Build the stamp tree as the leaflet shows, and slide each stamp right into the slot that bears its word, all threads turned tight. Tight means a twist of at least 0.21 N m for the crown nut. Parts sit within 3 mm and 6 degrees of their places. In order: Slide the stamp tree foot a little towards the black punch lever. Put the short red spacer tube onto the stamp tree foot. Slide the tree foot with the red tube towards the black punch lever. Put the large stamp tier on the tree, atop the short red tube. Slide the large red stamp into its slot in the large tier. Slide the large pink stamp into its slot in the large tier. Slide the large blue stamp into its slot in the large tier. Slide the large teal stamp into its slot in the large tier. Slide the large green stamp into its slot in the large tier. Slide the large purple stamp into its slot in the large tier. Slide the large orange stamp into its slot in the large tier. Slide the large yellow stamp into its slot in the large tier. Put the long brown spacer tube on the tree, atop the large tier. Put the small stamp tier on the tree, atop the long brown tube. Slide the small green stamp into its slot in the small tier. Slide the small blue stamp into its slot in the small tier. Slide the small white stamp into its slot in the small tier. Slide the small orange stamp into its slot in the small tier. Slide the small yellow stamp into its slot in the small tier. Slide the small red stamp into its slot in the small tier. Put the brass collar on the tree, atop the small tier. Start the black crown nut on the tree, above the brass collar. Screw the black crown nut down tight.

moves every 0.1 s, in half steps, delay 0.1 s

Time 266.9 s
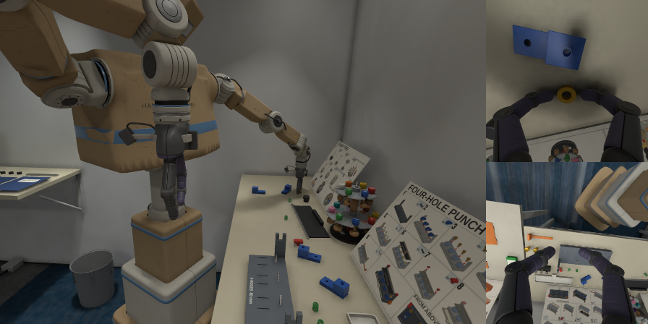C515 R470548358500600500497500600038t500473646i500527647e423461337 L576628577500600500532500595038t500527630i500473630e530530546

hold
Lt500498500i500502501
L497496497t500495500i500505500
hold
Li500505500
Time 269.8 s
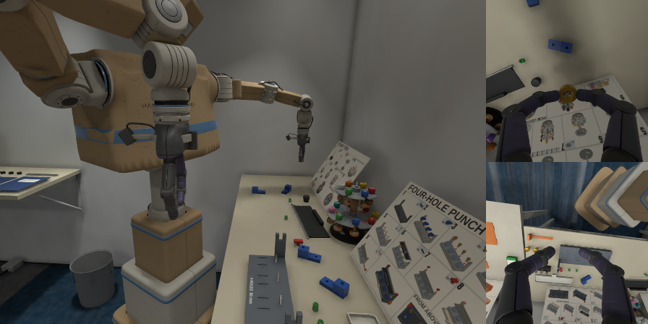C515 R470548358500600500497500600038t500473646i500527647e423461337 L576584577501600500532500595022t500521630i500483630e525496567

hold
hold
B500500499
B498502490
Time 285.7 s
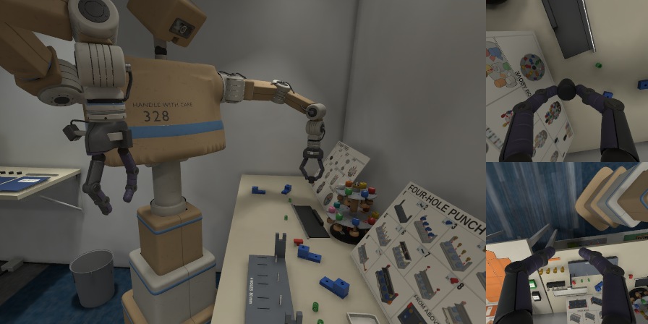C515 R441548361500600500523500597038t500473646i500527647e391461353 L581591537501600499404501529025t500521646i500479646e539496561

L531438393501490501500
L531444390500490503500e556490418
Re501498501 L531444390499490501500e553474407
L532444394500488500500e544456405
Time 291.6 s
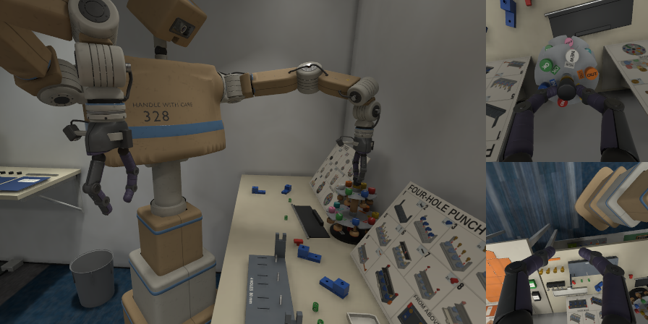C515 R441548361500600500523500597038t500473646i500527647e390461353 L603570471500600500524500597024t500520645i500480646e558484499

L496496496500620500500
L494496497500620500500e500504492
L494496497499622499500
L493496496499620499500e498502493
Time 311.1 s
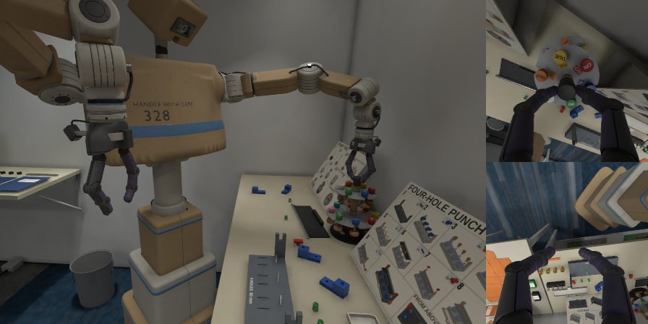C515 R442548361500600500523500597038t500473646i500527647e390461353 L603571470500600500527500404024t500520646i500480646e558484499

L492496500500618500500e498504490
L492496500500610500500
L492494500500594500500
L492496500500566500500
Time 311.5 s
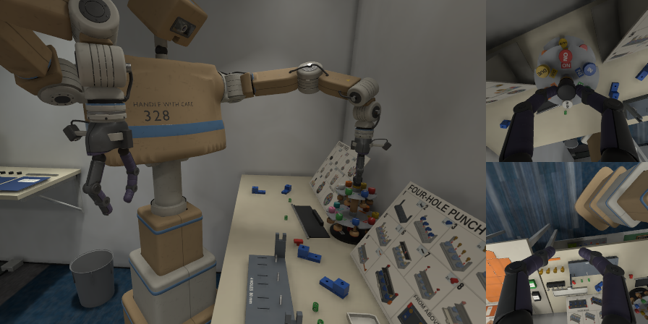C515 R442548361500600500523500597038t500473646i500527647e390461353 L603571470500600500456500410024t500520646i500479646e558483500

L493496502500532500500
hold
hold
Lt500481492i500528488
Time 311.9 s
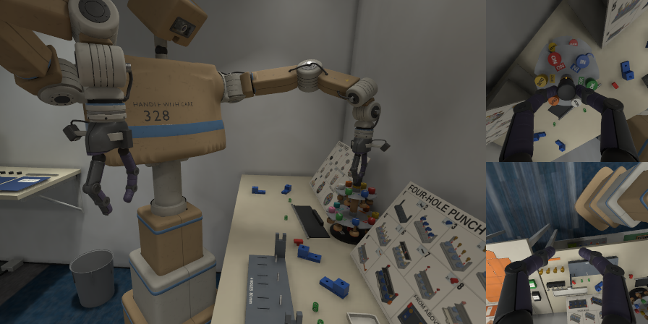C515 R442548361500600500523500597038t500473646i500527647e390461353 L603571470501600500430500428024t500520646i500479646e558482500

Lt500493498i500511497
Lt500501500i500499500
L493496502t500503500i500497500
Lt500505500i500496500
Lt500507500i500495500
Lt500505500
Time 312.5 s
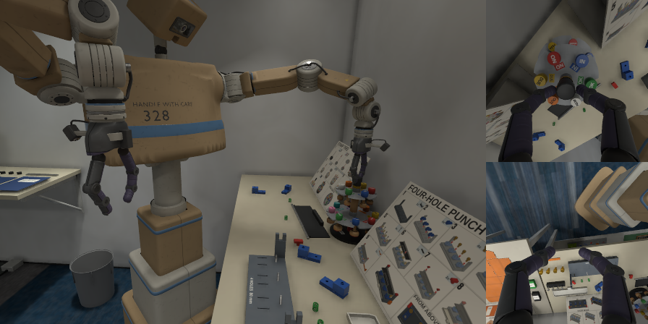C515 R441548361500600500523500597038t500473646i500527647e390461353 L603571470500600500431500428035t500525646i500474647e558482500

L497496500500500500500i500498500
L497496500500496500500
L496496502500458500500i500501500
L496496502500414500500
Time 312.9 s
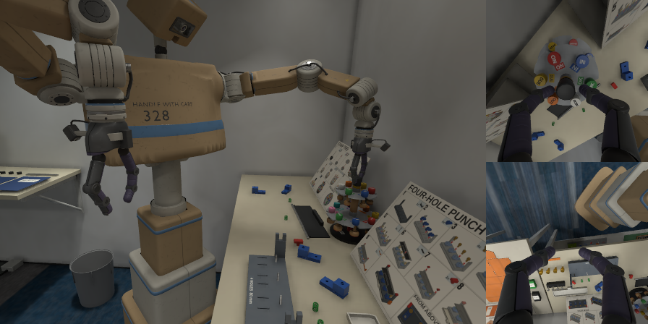C515 R442548361500600500523500597038t500473646i500527647e391461353 L603571470500600500434500425039t500528646i500472647e558482499

L496496502500388500500
L496498502500384500500
L494498500500386500500
L494496500500384500500
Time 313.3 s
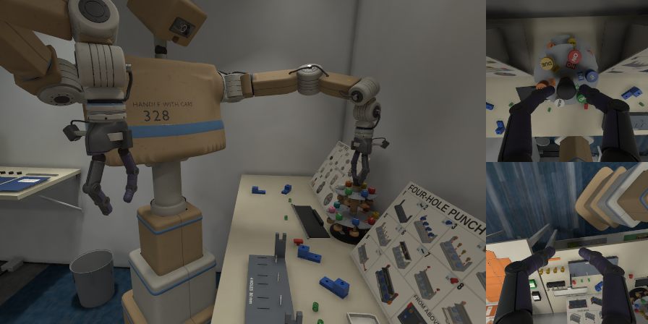C515 R442548361500600500523500597038t500473646i500527647e391461353 L603571470500600500507500400039t500528646i500473647e558485499

L494496503500386500500
L494496503500382500500e500506492
L493498502500384500500
L494496500500382500500e498498490
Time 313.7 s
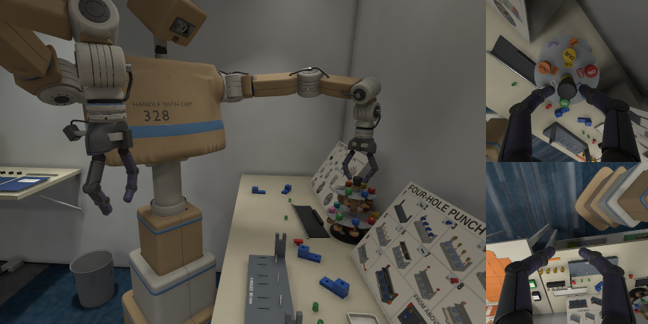C515 R442548361500600500523500597038t500473646i500527647e391461353 L603571470500600500585500448039t500528646i500473647e559488499

L496496502500384500500
L494494500500386500500e498498490
L493498502500384500500
L496496502500386500500e500502489
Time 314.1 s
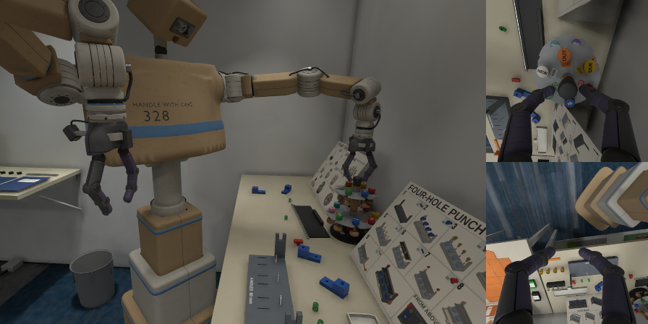C515 R442548361500600500523500597038t500473646i500527647e390461353 L603571470500600500598500519039t500528646i500473647e559487499

L496498502500382500500
L494496500500384500500e501498493
L493498502500382500500
L494496503500382500500e500500492
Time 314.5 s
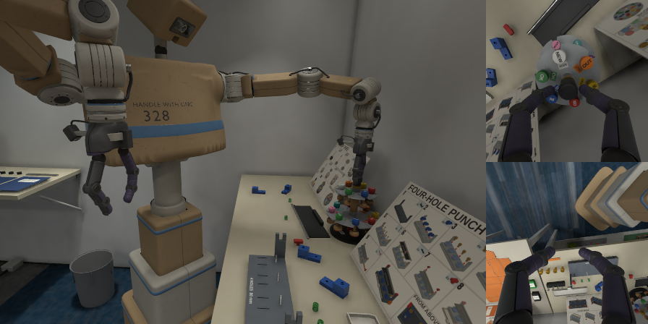C515 R442549361500600500523500597038t500473646i500527647e391461353 L603571470500600500551500586039t500528646i500473647e559487499

L496496502499384501500
L494494500499386499500e497500494
L493498502500382500500
L494496503500384500500e500498494
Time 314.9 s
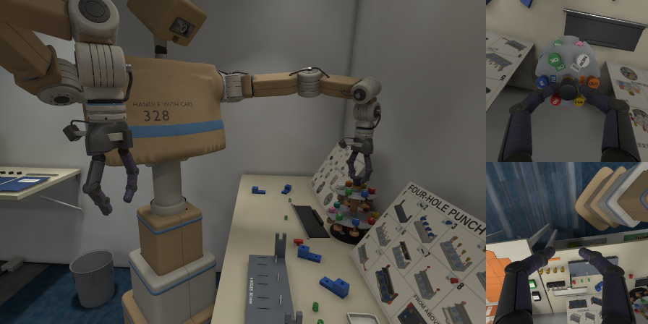C515 R442549361500600500523500597038t500473646i500527647e391461353 L603571470500600500469500595039t500528646i500473647e559488499

L496498502500384500500
L496496502500384500500e500498492
L494496500500382500500
L494496500499382499500
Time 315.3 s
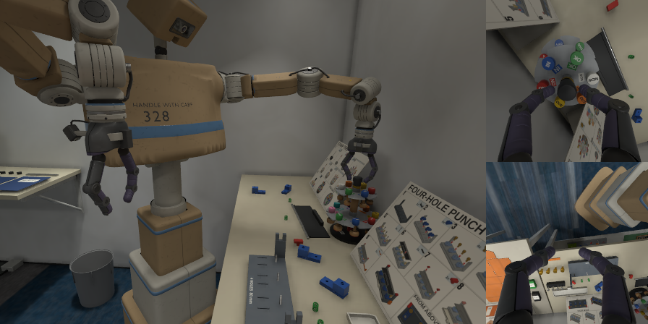C515 R442548361500600500523500597038t500473646i500527647e390461353 L603571470500600500408500540039t500528646i500473647e559487498

L493498502499384499500
L494496503500392500500
L494496503500426500500e497502489
L494498500500470500500
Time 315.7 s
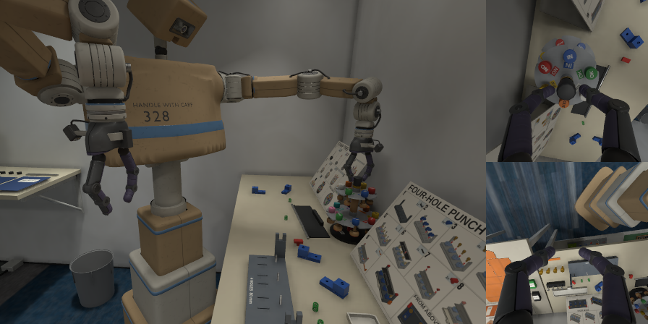C515 R442548361500600500523500597038t500473646i500527647e390461353 L603571470500600500408500462039t500528646i500473647e559490498

hold
L494496500500500500500
L494496503
hold
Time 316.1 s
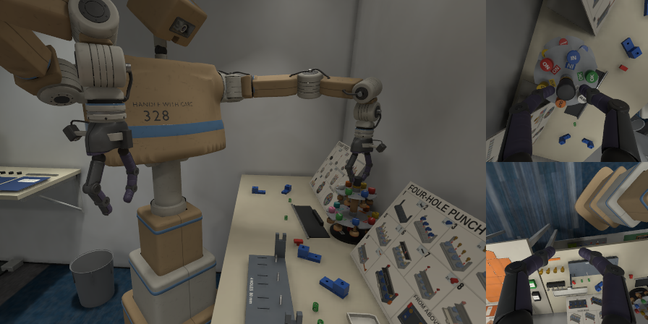C515 R442548361500600500523500597038t500473646i500527647e391461353 L603571470500600500410500456039t500528646i500473647e559489498

Lt500496500i500505500
L494496500i500506500
Lt500495500
Lt500496500i500506500
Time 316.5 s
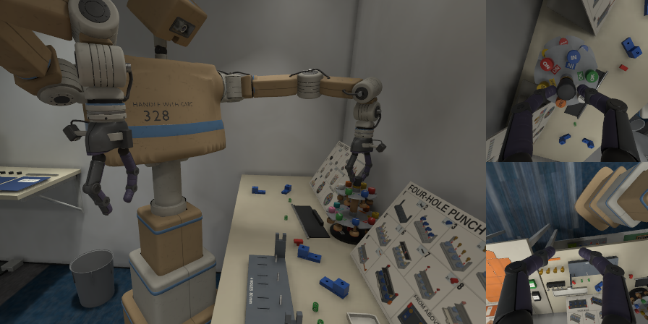C515 R442548361500600500523500597038t500473646i500527647e391461353 L603571470500600500410500456031t500524646i500476647e559489498

Lt500496500i500501499
Lt500496500
Lt500497499i500508498
Lt500488495i500522492
Lt500480491i500534485
Lt500478490i500536482
L493496502500506500500i500535483
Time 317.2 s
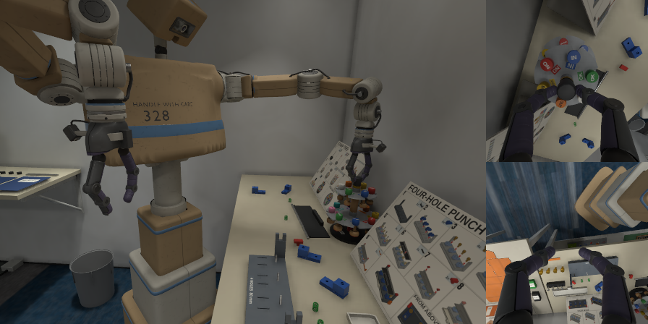C515 R442548361500600500523500597038t500473646i500527647e391461353 L603571470500600500410500456025t500520645i500479646e559489498

L493496502500544500500
L494496503500588500500
L496496502499612499500
L496496502499618499500
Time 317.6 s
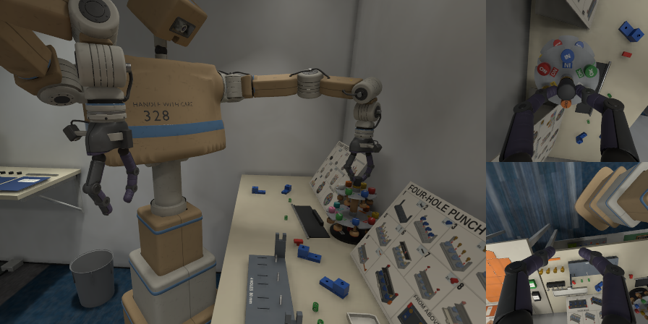C515 R442548361500600500523500597038t500473646i500527647e390461353 L603571470500600500401500487024t500520645i500479646e559488498

L494496500500620500500
L494498500501620499500
L494498500501620499500e497482494
L494496500500618500500
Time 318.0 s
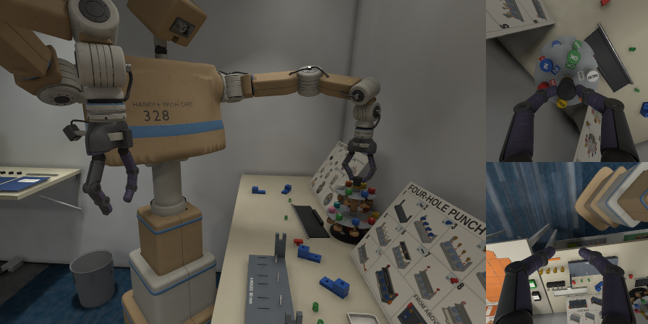C515 R442548361500600500523500597038t500473646i500527647e391461353 L603571470500600500426500567024t500520645i500480646e559486499

L494496500500620500500e497496489
L496496499500622500500
L494496500500620500500e500506492
L494496500500620500500
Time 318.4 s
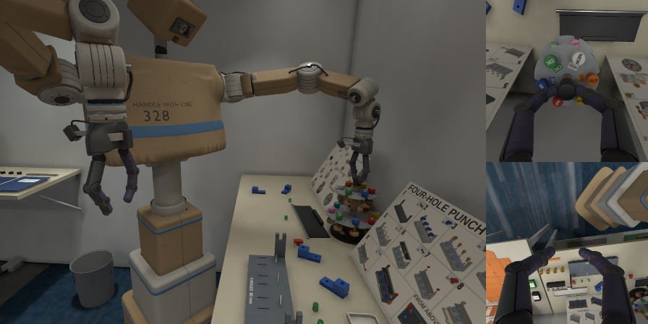C515 R442548361500600500523500597038t500473646i500527647e391461353 L603571471500600500503500600024t500520645i500480646e558483499

L494498500500618500500e500504492
L496498499501620499500e500508489
L494496500499620499500e500508494
L494496500500620500500e500506492
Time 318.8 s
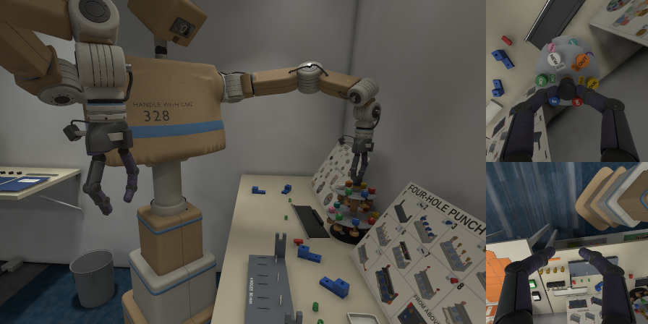C515 R442548361500600500523500597038t500473646i500527647e390461353 L603571471500600500579500562024t500520645i500480646e558484499

L494498500500620500500
L493498499501620499500e500506492
L493496499500618500500
L493496499500618500500e500506492
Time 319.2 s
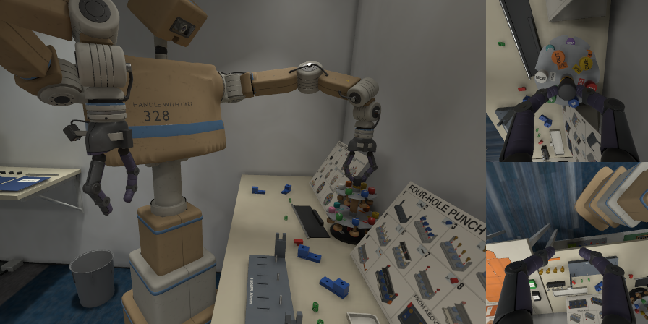C515 R442548361500600500523500597038t500473646i500527647e390461353 L603571471500600500598500479024t500520645i500480646e558484499

L493498499500622500500
L493498499500620500500e501510493
L493496499500620500500
L493496499500620500500e501506496
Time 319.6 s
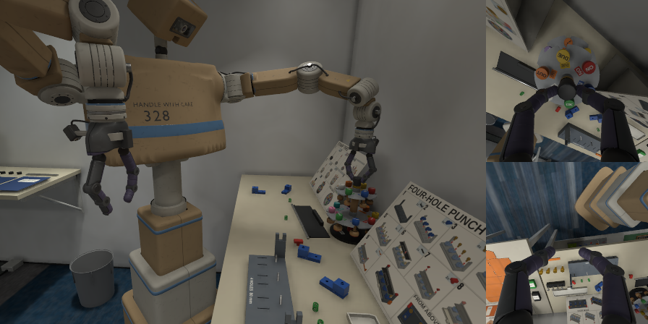C515 R442548361500600500523500597038t500473646i500527647e390461353 L603571471500600500538500407024t500520645i500480646e558484499

L493498499500622500500
L492498500500618500500
L492496500500602500500
L493496502500580500500e500504494
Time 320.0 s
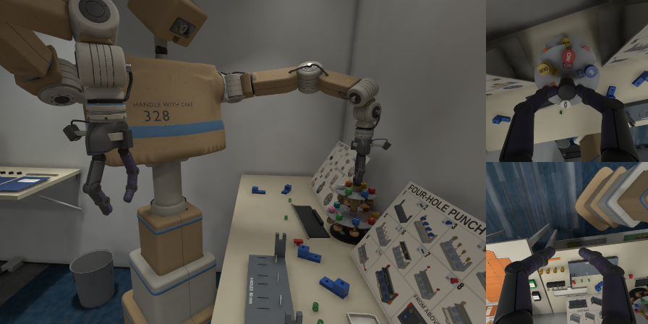C515 R442548361500600500523500597038t500473646i500527647e390461353 L603571470500600500463500407024t500520645i500480646e558483499

L493496502500548500500
hold
hold
hold
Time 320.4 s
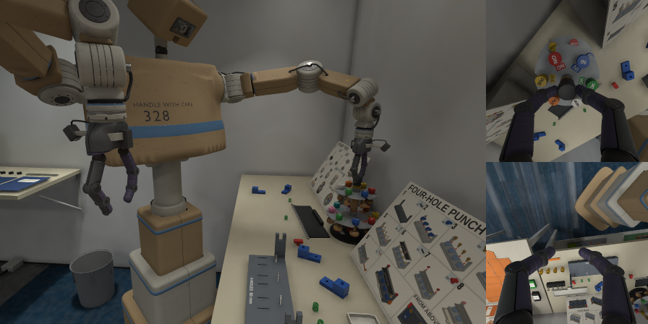C515 R442548361500600500523500597038t500473646i500527647e390461353 L603571470500600500431500428024t500520645i500480646e558483500

L494496500500500500500
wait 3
Lt500485494i500523491
Lt500496499i500506499
Lt500502500i500499500
Lt500504500i500497500
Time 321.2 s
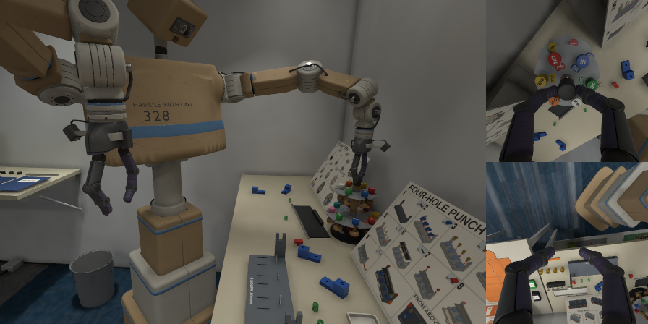C515 R442548361500600500523500597038t500473646i500527647e390461353 L603571470500600500430500428026t500521646i500478647e558483499

Lt500506500i500495499
Lt500506500i500495499
hold
Lt500501500i500498500
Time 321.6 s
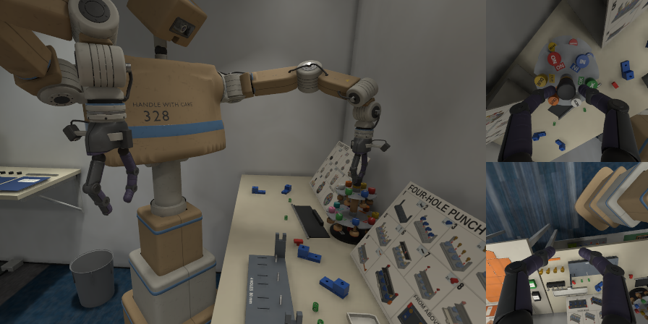C515 R442548361500600500523500597038t500473646i500527647e390461353 L603571470500600500430500428037t500527646i500473646e558483499

L496496502500484500500
L496496502500442500500
L494498503500404500500
L494498503500384500500
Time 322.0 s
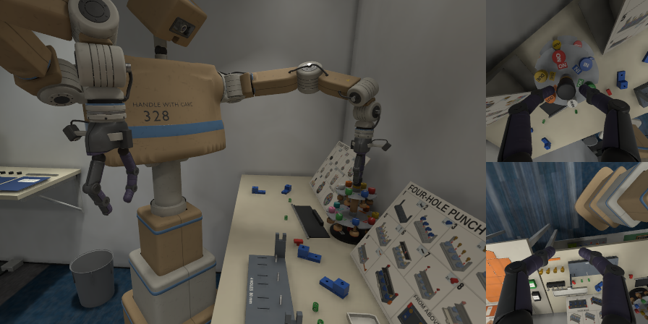C515 R442548361500600500523500597038t500473646i500527647e390461353 L603571470500600500452500412039t500528646i500472646e558484499

L496498502500382500500
L494496500500382500500
L494496500500382500500
L493496502500382500500e500508492
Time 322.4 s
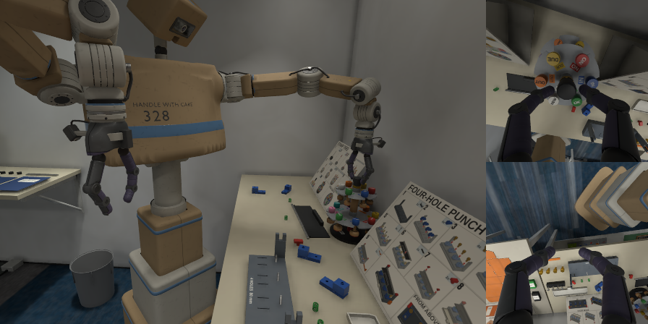C515 R442548361500600500523500597038t500473646i500527647e390461353 L603571470500600500536500407039t500528646i500472646e559487499

L493498502500384500500e498500493
L496496502500382500500
L496496502500386500500e500498492
L494496500500384500500
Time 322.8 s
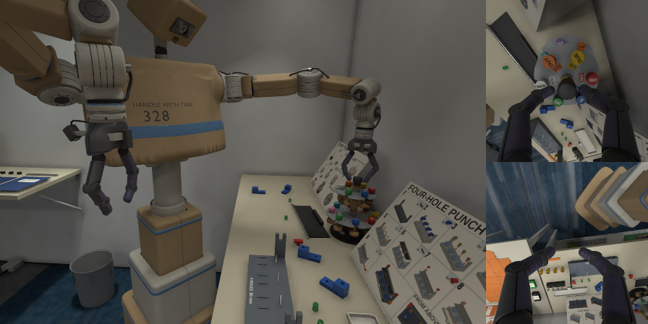C515 R441548361500600500523500597038t500473646i500527647e390461353 L603571470500600500594500465039t500528646i500472646e559488499

L494496500500380500500e500500492
L493498502500382500500
L493496502500384500500e500504492
L494498503500382500500e500500492
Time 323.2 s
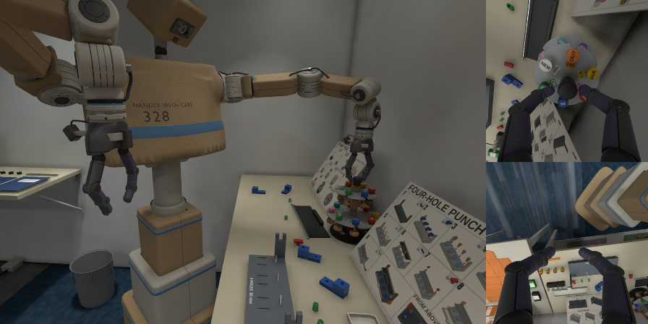C515 R442548361500600500523500597038t500473646i500527647e390461353 L603571470500600500588500548039t500528646i500472646e559488499

L496496502500384500500
L494496500500382500500e500504489
L494496500500380500500
L496496502499384499500e498502496
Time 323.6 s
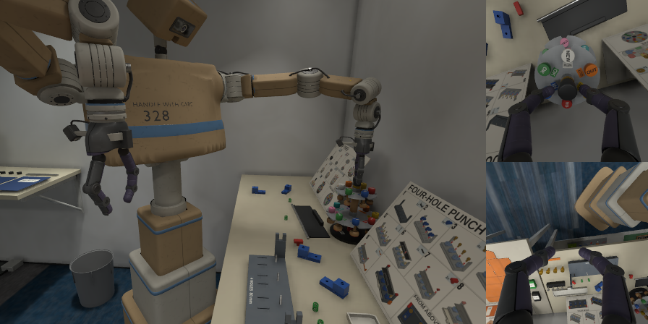C515 R442548361500600500523500597038t500473646i500527647e391461353 L603571470500600500511500599039t500528646i500472646e559488498

L494498503499384499500e497500497
L493496502499382501500e500496494
L494496503499382501500
L496496502500382500500e498502490
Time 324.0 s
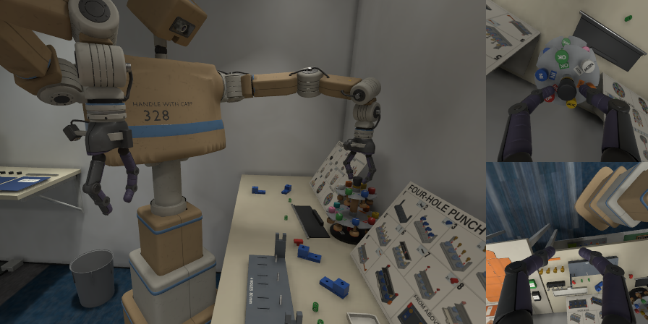C515 R441549361500600500523500597038t500473646i500527647e390461353 L603571470500600500432500573039t500528646i500472646e559488499

L494496500500384500500
L494496500500384500500e501500493
L494498503500398500500
L496496502500440500500
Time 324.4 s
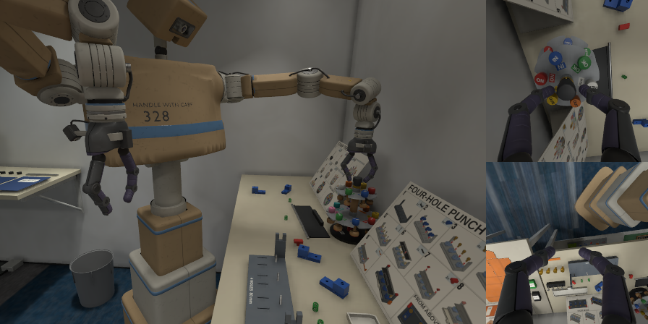C515 R442548361500600500523500597038t500473646i500527647e390461353 L603571470500600500400500509039t500528646i500472646e559488499

L494498500500478500500
L494496500
hold
hold
Lt500499500i500502500
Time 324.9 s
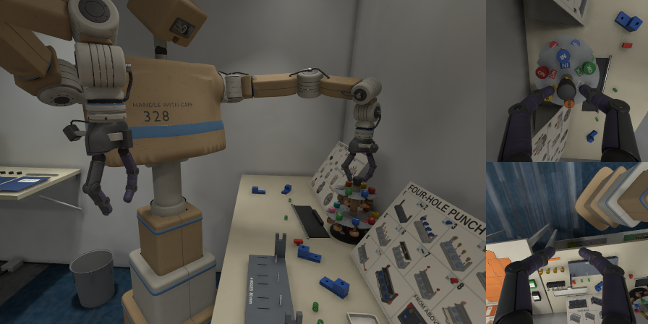C515 R442548361500600500523500597038t500473646i500527647e390461353 L603571470500600500400500491039t500528646i500472646e559488499

Lt500496500i500504500
Li500504500
Lt500496500i500504500
Lt500496500i500504500
Li500504500
